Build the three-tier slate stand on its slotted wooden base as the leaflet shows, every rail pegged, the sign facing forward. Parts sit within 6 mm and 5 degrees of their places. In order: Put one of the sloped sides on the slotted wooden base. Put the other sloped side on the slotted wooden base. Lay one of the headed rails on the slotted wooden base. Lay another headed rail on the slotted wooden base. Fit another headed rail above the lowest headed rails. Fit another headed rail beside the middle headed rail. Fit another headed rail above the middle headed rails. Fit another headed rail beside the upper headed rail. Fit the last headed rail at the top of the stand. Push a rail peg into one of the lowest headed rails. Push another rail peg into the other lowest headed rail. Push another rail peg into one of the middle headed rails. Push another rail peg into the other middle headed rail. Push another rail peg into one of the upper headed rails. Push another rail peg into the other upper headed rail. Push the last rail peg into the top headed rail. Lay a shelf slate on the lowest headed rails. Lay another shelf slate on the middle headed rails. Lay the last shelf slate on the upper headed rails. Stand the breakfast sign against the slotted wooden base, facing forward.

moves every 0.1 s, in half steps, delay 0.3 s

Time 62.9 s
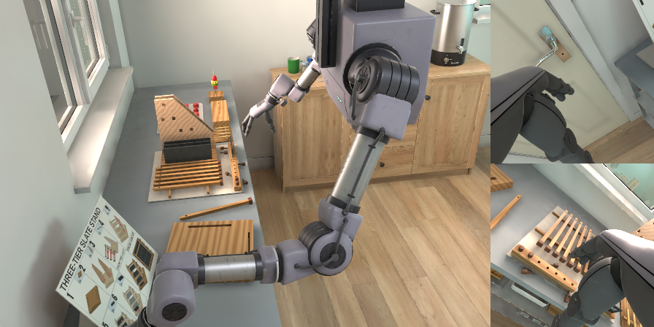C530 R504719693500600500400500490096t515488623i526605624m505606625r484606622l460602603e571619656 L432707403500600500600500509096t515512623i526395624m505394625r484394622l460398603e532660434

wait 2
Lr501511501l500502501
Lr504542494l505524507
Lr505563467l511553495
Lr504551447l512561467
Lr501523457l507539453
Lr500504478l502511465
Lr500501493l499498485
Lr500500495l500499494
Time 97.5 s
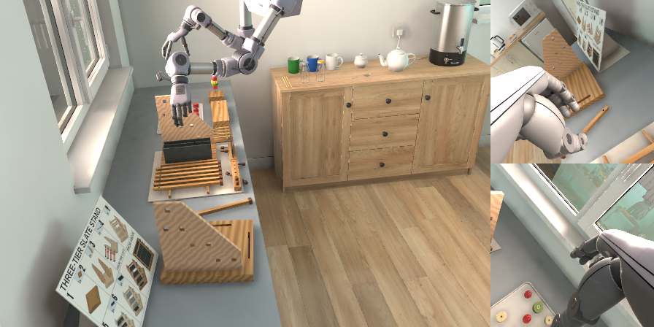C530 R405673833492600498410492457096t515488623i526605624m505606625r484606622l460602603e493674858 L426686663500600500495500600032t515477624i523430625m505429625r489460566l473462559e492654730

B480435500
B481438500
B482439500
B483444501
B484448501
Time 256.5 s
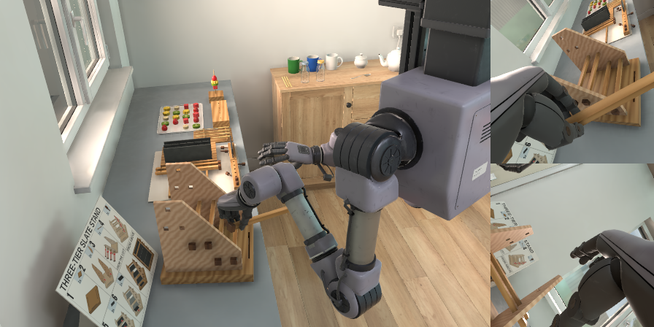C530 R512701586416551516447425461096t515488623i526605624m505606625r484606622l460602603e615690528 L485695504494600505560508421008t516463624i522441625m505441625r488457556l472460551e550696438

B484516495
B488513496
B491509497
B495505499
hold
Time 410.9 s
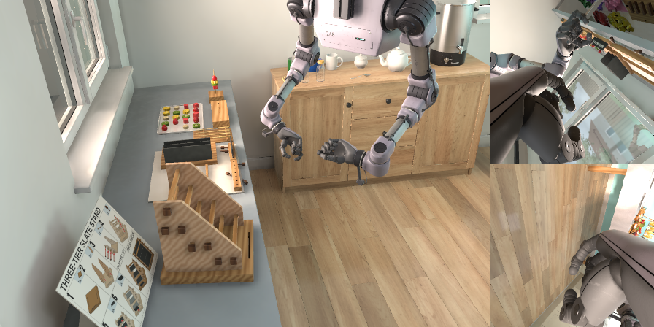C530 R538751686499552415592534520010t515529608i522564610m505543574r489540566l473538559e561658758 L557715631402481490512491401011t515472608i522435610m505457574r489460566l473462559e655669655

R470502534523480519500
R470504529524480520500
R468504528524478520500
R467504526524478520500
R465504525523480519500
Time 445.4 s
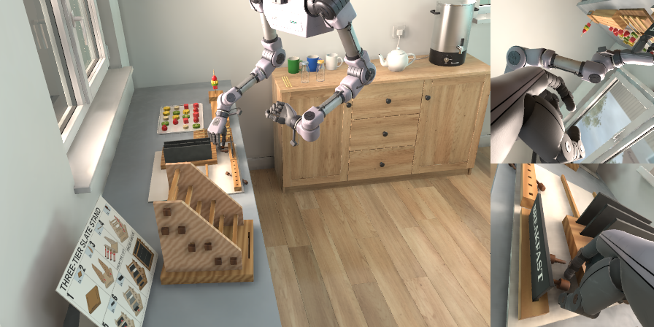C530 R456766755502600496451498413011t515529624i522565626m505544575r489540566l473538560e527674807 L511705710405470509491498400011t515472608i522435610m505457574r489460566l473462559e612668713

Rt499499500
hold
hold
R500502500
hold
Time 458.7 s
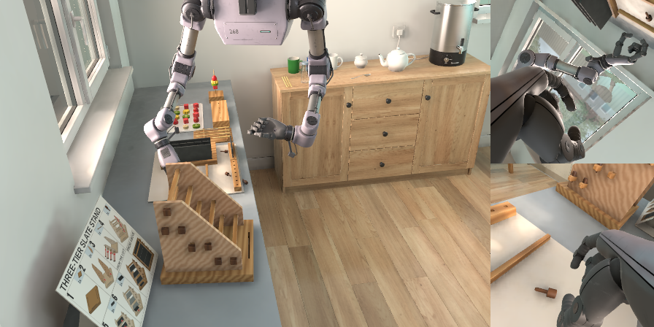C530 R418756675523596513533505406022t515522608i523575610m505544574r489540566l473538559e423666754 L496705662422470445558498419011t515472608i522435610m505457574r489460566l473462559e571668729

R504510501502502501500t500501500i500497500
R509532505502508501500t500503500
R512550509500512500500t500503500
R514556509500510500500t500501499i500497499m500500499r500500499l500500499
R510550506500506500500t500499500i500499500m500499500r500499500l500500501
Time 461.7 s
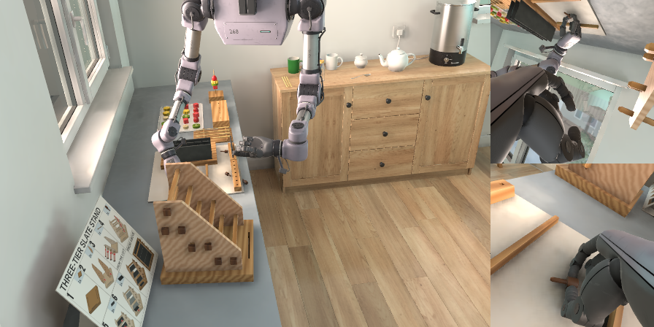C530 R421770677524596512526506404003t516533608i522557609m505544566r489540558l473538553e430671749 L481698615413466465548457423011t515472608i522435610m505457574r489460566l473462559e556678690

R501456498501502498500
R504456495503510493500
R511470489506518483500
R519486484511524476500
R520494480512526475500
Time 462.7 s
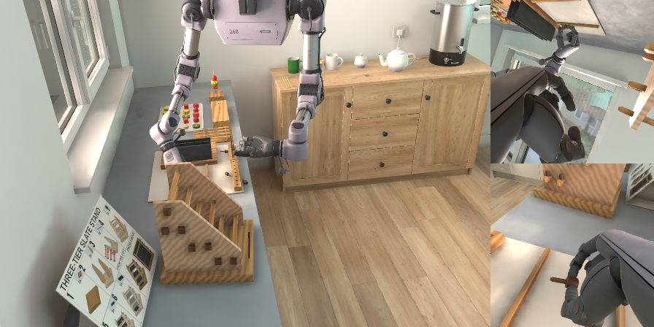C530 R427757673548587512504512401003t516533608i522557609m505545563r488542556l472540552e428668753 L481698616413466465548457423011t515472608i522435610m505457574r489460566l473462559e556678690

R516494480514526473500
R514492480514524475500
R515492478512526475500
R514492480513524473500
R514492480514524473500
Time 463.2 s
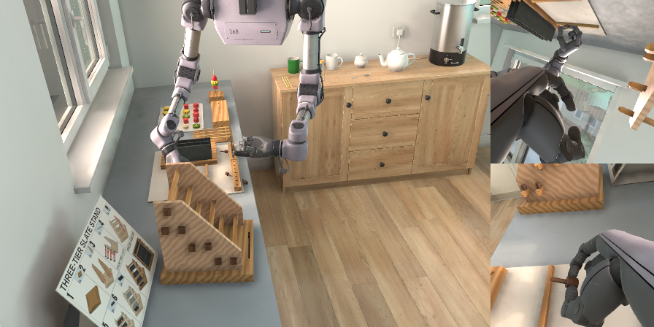C530 R433755668569572508485525404003t516533608i522557609m505545563r488542556l472540552e428670750 L481698616413466465548457423011t515472608i522435610m505457574r489460566l473462559e556678690

R514490475514524473500
R513492477514524473500
R511490476514524473500
R510490478514522473500
R510490478513522473500
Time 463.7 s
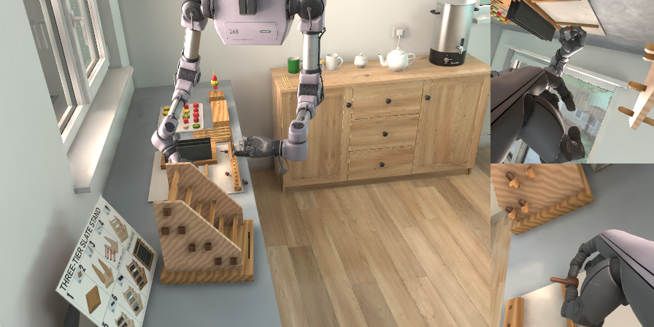C530 R437752661585552498472542413003t516533608i522557609m505545563r488542556l472540552e429671746 L481698616413466465548457423011t515472608i522435610m505457574r489460566l473462559e556678690

R509490476515522472500
R509490476515522472500
R507488475514520473500
R507490477515520472500
R507490477515520472500
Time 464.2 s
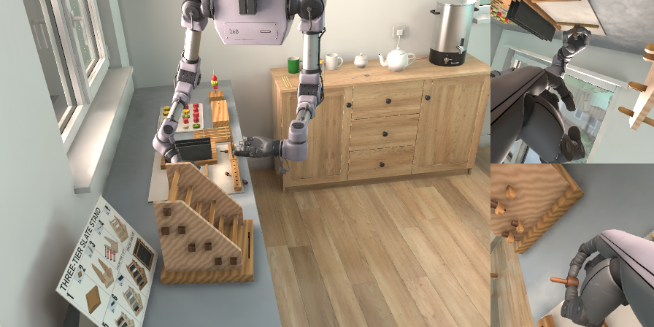C530 R440748655594530485469561427003t516533608i522557609m505545563r488542556l472540552e429673743 L481698616413466465548457423011t515472608i522435610m505457574r489460566l473462559e556678690

R507488475517520472500
R507488477517520472500
R505490476516520470500
R505490476515518472500
R504488474518518470500t500504499i500495497r500501500l500501499
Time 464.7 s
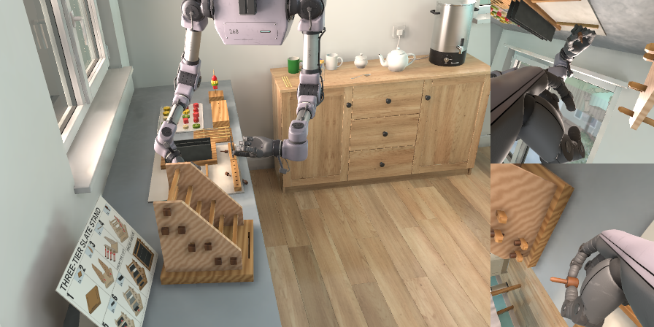C530 R442744647595509470475578443003t516533608i522557609m505545563r488542556l472540552e430674739 L481698616413466465548457423011t515472608i522435610m505457574r489460566l473462559e556678690

R503490475518516470500
R502490477516516470500
R503490475516516470500
R505490476518516470500
R505490476518516470500
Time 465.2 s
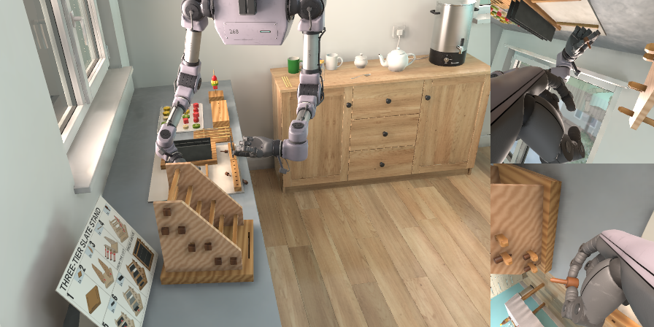C530 R443741640588489454490591459003t515533608i522557609m505545563r488543556l472540551e430675735 L481698616413466465548457423011t515472608i522435610m505457574r489460566l473462559e556678690

R503490475518514469500
R501490475518514469500
R500490477518514469500
R503490480516512470500
R502490477516512470500
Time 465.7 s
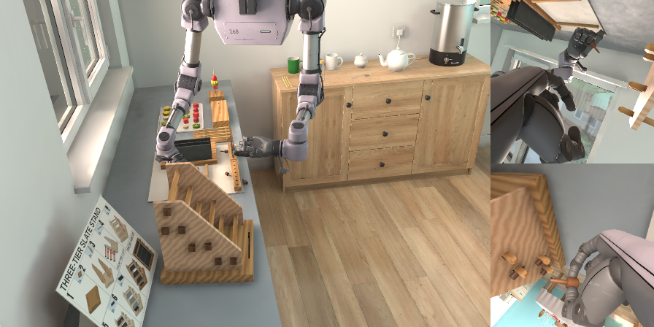C530 R444738633575475439512596474003t515533608i522557609m505545563r488543556l472540551e431675731 L481698616413466465548457423011t515472608i522435610m505457574r489460566l473462559e556678690

R501490475518512469500
R502490477519512467500
R503492480518510469500
R503492480517510468500
R502490477517510468500
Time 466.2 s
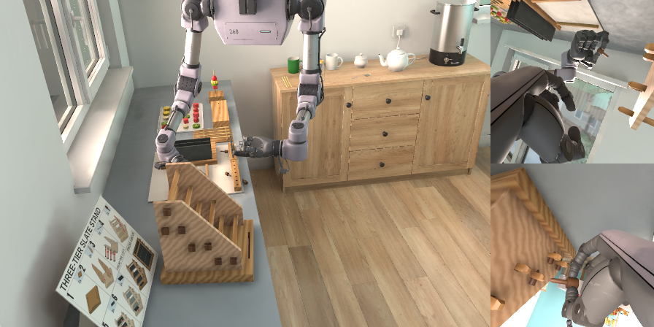C530 R443735627558466426537592487003t515533608i522557609m505545563r488543556l472540551e431676727 L481698616413466465548457423011t515472608i522435610m505457574r489460566l473462559e556678690

R502490477518508469500
R503492480518508469500
R503492480517508468500
R503490480517506466500
R503490480517506466500
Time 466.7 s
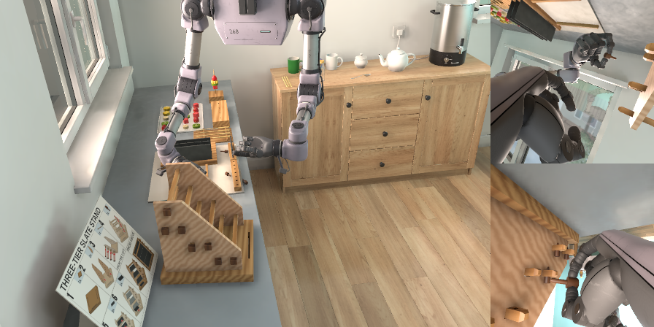C530 R444732620541465416562578497003t515533608i522557609m505545563r488543556l472540551e431677724 L481698616413466465548457423011t515472608i522435610m505457574r489460566l473462559e556678690

R504490478519506467500
R504490478519504467500
R503490480517504466500
R504492484513504473500
R503496493508502486500
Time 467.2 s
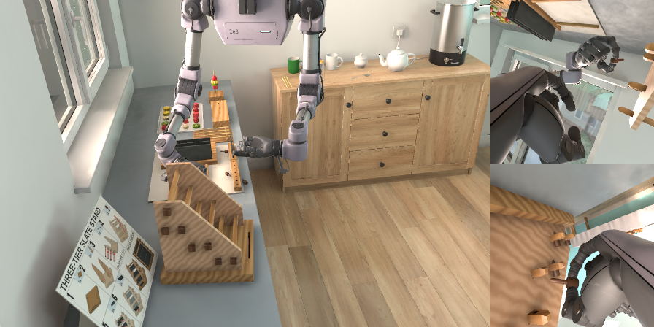C530 R444730615525470408583555504003t515533608i522557609m505545563r488543556l472540551e432677720 L481698616413466465548457423011t515472608i522435610m505457574r489460566l473462559e556678690

hold
hold
hold
R503496493507500488500
R506490485513502473500
R508486479517502466500
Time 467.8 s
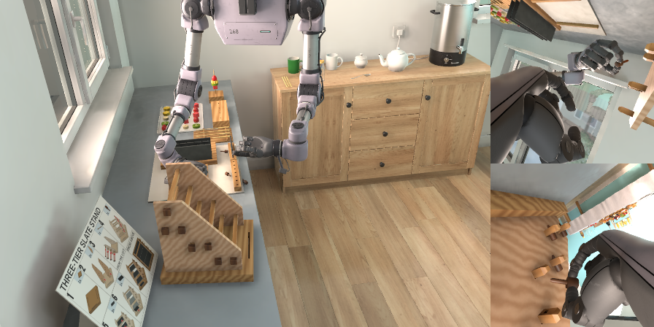C530 R444729612518474405591541506003t515533608i522557609m505545563r488543556l472540551e432677717 L481698616413466465548457423011t515472608i522435610m505457574r489460566l473462559e556678690

R505488481518502464500t502505498i500496498
R505488481517500466500
R507488481515500465500
R507486481515500465500
R506486483515498465500
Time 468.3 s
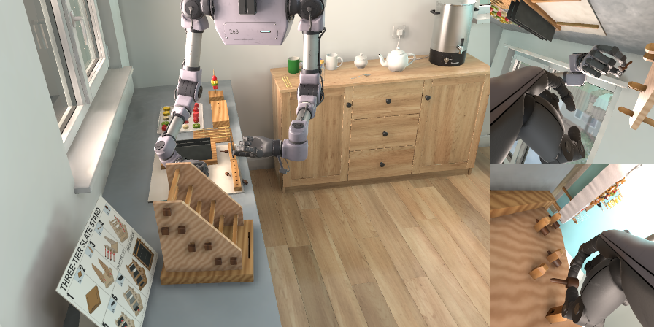C530 R445727609513480403597522509003t515533608i522557609m505545563r488543556l472540551e432677714 L481698616413466465548457423011t515472608i522435610m505457574r489460566l473462559e556678690

R506486485514498469500
R505488487512498475500
R505494491508500486500
hold
hold
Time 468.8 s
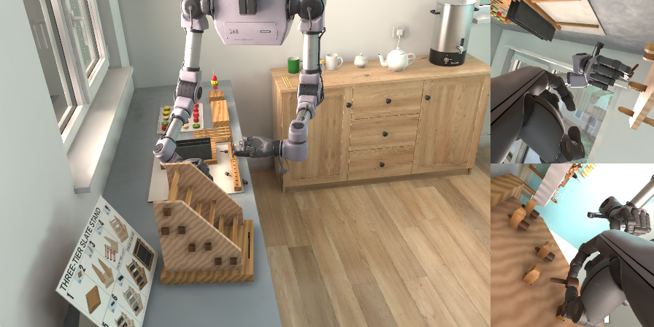C530 R447724604509492401599489510003t515533608i522557609m505545563r488543556l472540551e433676710 L481698616413466465548457423011t515472608i522435610m505457574r489460566l473462559e556678690

hold
hold
Lt500503504i500496506m500500504
Lt500513512i501483514m500495522
Lt500528516i503469515m500471544
Lt500532511i503469508m500448544
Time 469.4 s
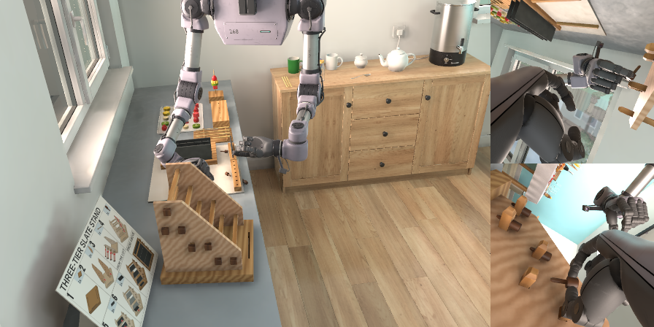C530 R447723602508496400597480509003t515533608i522557609m505545563r488543556l472540551e433677709 L481698616413466465548457423011t515472608i522435610m505457574r489460566l473462559e556678690

Lt500526503i502477500m500445527
Lm500462507
Lt500507498m500483500
hold
Lm500498500
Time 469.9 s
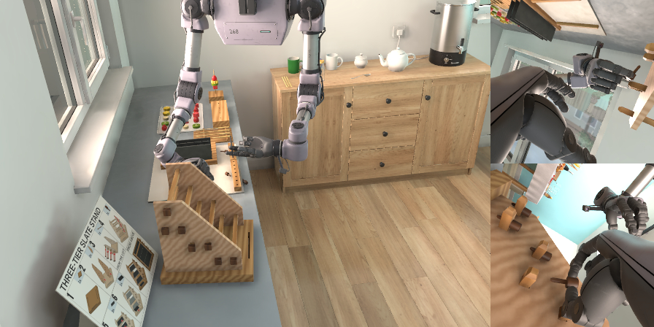C530 R447723602508496400598480509003t515533608i522557609m505545563r488543556l472540551e433677709 L481698616413466465548457423076t515502625i525402626m505421623r489460566l473462559e556678690

hold
R500500504 L501500498498500499500t500493501i499505501m500502500
R505500521 L503500493487502499500t500490502i499509501m500506500
R510500540 L503500486475502499500t500488501i499511501m500509500
R518500565 L505500481465500497500t500489500i499511500m500510500
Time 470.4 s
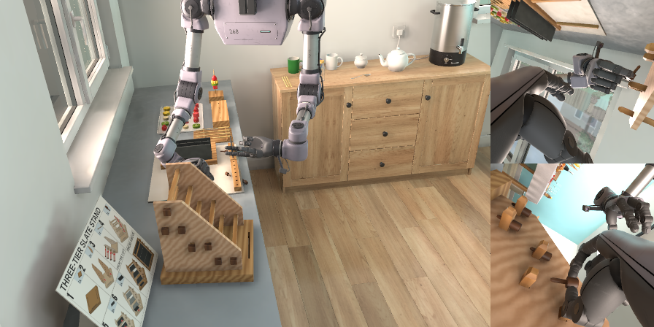C530 R447723602508496400598480509003t515533608i522557609m505545563r488543556l472540551e433677709 L481698616413466465548457423096t515512623i526395624m505394625r489460566l473462559e556678690

R522500583 L506498479461500496500t500489500i499510500m500511500
R526500595 L507498481461502496500t500489500i499511500m500511500
R524500593 L507498481463502496500t500489500i499511500m500511500
R523500590 L506498479462502498500t500489500i499511500m500511500
R521500585 L505500481460504498500t500489500i499511500m500511500
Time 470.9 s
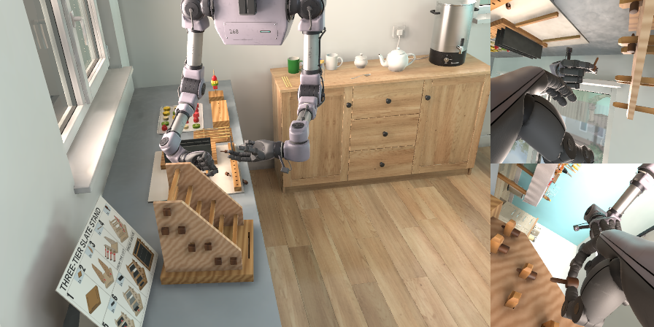C530 R451723618508496400598480509003t515533608i522557609m505545563r488543556l472540551e435677723 L482698612412460476546437437070t515495624i524412625m505408625r489460566l473462559e556678686

R517500568 L507498481461504496500t500490500i500505500m500511500
R513500545 L509498482463504496500t500498500i500505500m500505500
R509500523 L508496479461504496500t500498500i500503500m500505500
L508498479461506496500m500501500
R498500499 L507498481463506496500t501494499i500503499m500503499r500500498l500500499
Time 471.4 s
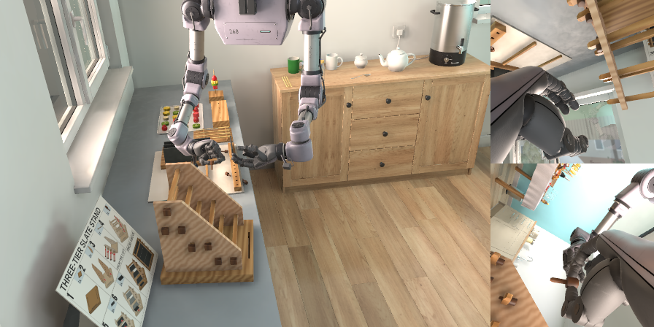C530 R457723639508496400598480509003t515533608i522557609m505545563r488543556l472540551e438674744 L484697607410457495542417462038t515479624i523426625m505425625r489460566l473462559e556678681

L509498482463506496500t500498500i500501500m500502500r500500499l500501500
L508498484463508496500t500498500i500502500
L509500482463508496500t500495499i500503500m500503500r500500498l500500499
L509498482463508496500t500501500i500499500m500501500r500500501l500500501
L511500483461508496500l500500501
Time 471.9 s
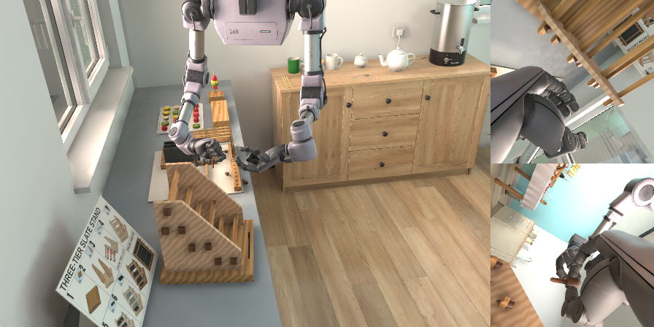C530 R457723641508496400598480509003t515533608i522557609m505545563r488543556l472540551e438673746 L486697604409461513538408489031t515476624i523430625m505428625r489460565l473462559e557677676

L511500483464510495500l500500501
L511500483464510495500
L511498483464510495500
L511500483462510494500
L512500481464512495500
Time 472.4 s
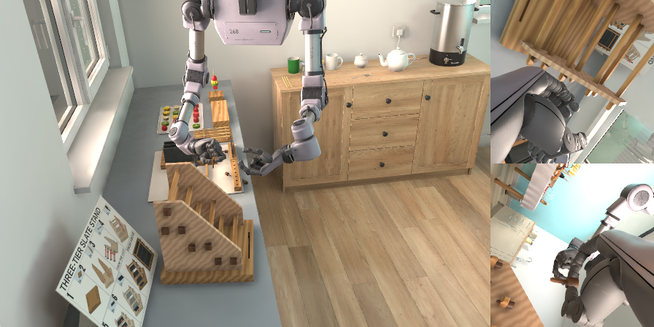C530 R457723641508496400598480509003t515533608i522557609m505545563r488543556l472540551e438673746 L489697599410474534535408521032t515476624i523430625m505430625r489460566l473463560e557676671

L512500481464512495500
L513500482464512495500
L513498482464514495500
L516500480464514495500
L517500479464514495500
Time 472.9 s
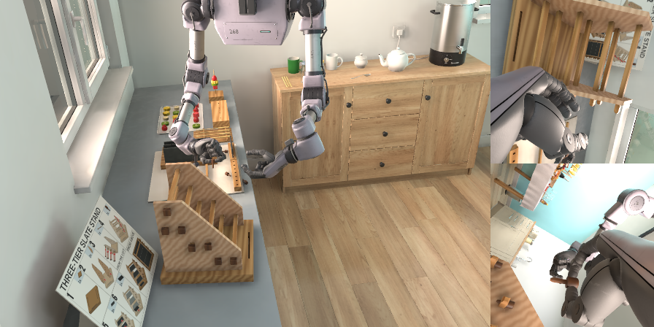C530 R457723641508496400598480509003t515533608i522557609m505545563r488543556l472540551e438673746 L492698595413493550534419548032t515477624i523429625m505430625r489460566l473463560e557675666

L516500480464514493500
L516500480464516493500
L517500479464516493500
L517500479467516492500
L519500479467516492500
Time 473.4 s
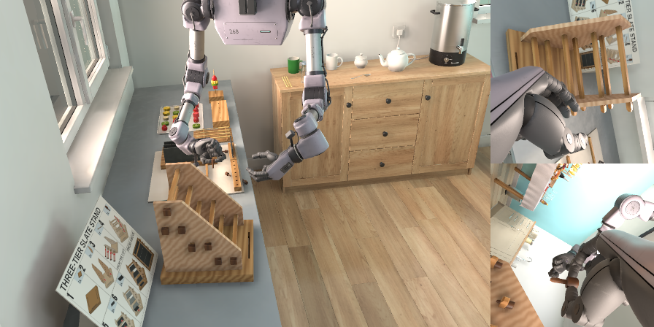C530 R457723641508496400598480509003t515533608i522557609m505545563r488543556l472540551e438673746 L496699591420514559537434566032t515477624i523429625m505430625r489460566l473463560e558673661

L519498477465516491500
L522500476465518491500
L520498476467518492500
L520498476467518492500
L522498476468518490500
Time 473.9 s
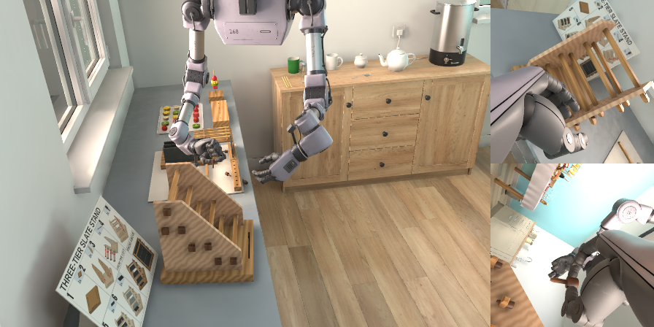C530 R457723641508496400598480509003t515533608i522557609m505545563r488543556l472540551e438673746 L502700585433541561545457578032t515477624i523429625m505430625r489460566l473463560e558671656

L522496476468520490500
L523496474468520490500
L523496473468520488500
L525496473468520488500
L525494475468520488500
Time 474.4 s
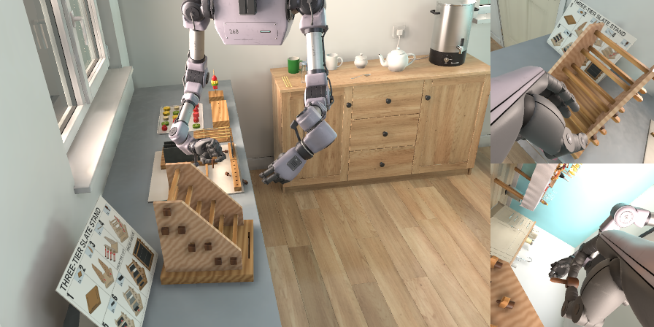C530 R457723641508496400598480509003t515533608i522557609m505545563r488543556l472540551e438673746 L509700578448565556556477579032t515477624i523429625m505430625r489460566l473463560e558669651

L527494474470520489500
L526492471471522487500
L527492470471522487500
L526490471471522487500
L528490472472522485500
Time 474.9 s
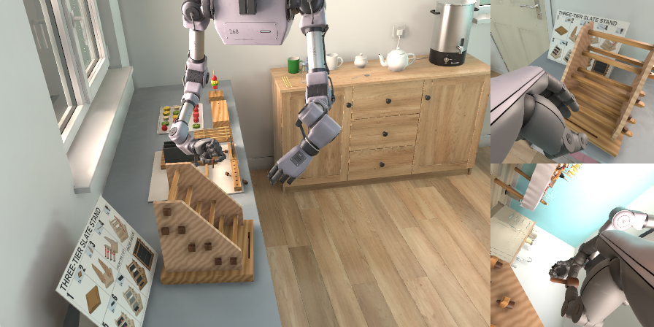C530 R457723641508496400598480509003t515533608i522557609m505545563r488543556l472540551e438673746 L516699570465584542569492572032t515477624i523429625m505430625r489460566l473463560e559667647

L529488470472524485500
L529488468472524485500
Ri500496499 L528490472473520486500
L521490478479516488500
L513494488490510494500
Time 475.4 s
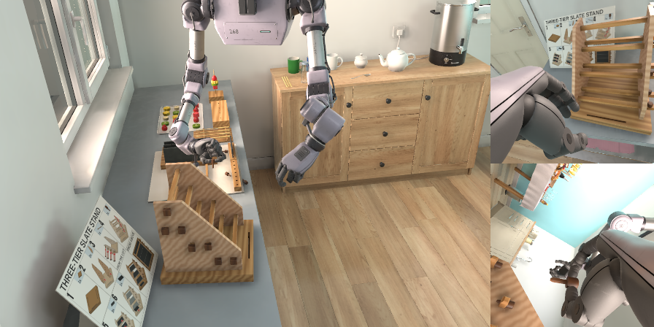C530 R457723641508496400598480509003t515533608i522557609m505545563r488543556l472540551e438673746 L524697561484596523582499557032t515477624i523429625m505430625r489460566l473463560e559663642

hold
hold
L498500499500500500500
B500500499
B504503492
